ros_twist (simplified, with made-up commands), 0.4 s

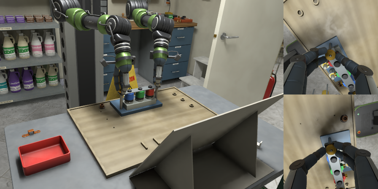R 614 -88 118, -6 1 -100, -99 13 6, 18, tips 0 -18 146, 12 16 147, -12 17 147. L 614 83 118, 0 1 -100, 82 -57 0, 18, tips 0 19 145, 12 -16 146, -12 -16 146. Base. Camera 1354 -480 523, -74 49 -45, 52 85 7

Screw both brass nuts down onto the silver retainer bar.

right_twist: {linear: {x: 0.000, y: -0.002, z: -0.001}, angular: {x: -0.01, y: 0.00, z: -1.83}}
right_gripper: {position: 0.000}
right_thumb: {thumb_x: 0.000, thumb_y: 0.016, thumb_z: -0.008}
right_index: {index_x: 0.000, index_y: -0.013, index_z: -0.005}
right_middle: {middle_x: 0.000, middle_y: -0.015, middle_z: -0.006}
left_twist: {linear: {x: -0.002, y: 0.000, z: -0.001}, angular: {x: 0.01, y: 0.02, z: -2.00}}
left_gripper: {position: 0.000}
left_thumb: {thumb_x: 0.000, thumb_y: -0.023, thumb_z: -0.009}
left_index: {index_x: 0.000, index_y: 0.016, index_z: -0.004}
left_middle: {middle_x: 0.000, middle_y: 0.015, middle_z: -0.004}
cmd_vel: {linear: {x: 0.000, y: 0.000}, angular: {z: 0.000}}
